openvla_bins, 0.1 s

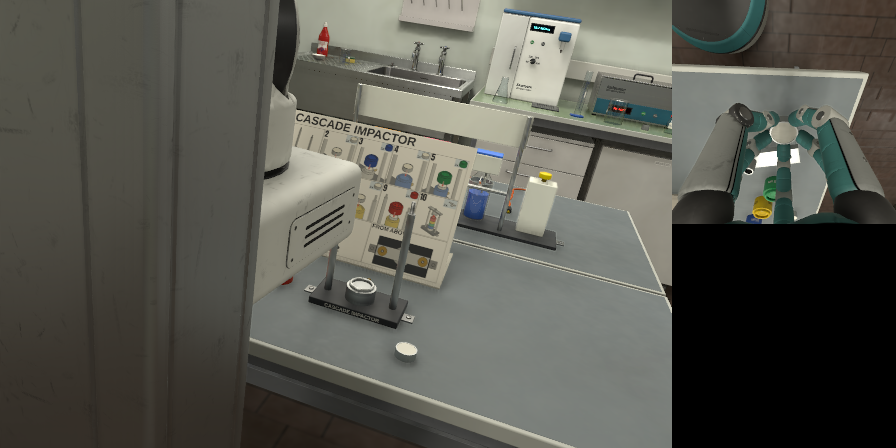R -432 9 994, -14 91 38, -31 -41 86, 29, tips 0 -23 146, 21 -7 146, 14 18 146, -14 18 146, -22 -7 146. Base. Camera 522, 14 -91 -38

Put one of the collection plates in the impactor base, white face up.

149 131 120 127 135 130 23 128 128 128 128 128 128 128 128 128 128 128 128 128 128 128 128 128 128
